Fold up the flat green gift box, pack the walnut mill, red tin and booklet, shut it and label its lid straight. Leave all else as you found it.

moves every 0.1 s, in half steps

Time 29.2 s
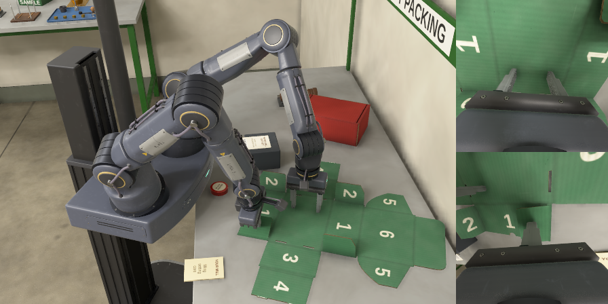C534 R505745511512593534470536412000e476620465 L543749530500600500405500533065e527632580

R502514506
hold
hold
R493480490490500503520
R485458480478500505532
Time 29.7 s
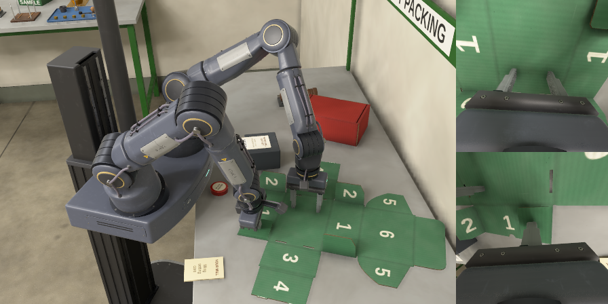C534 R505745510511594534469535412000e477620465 L543749530500600500405500533065e527632580

R477442474470500503500
R473440475464502499500
R467442477462504491500e432426621
R465448482463504483496e425438627
R467470488472504478500e439462625
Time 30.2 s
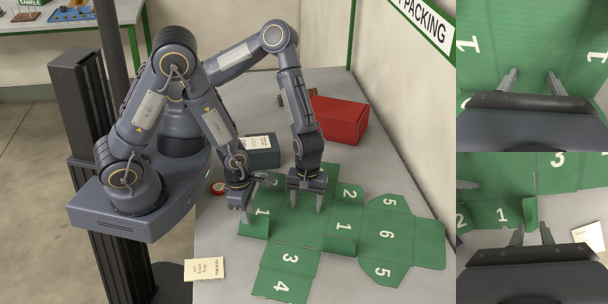C534 R498731505516599504468509406032e462600493 L543749530500600500405500533065e527633580

R471496495482504476500
R482522495491502484500
R499538496495500491500
R511550494
R514554498500500500480
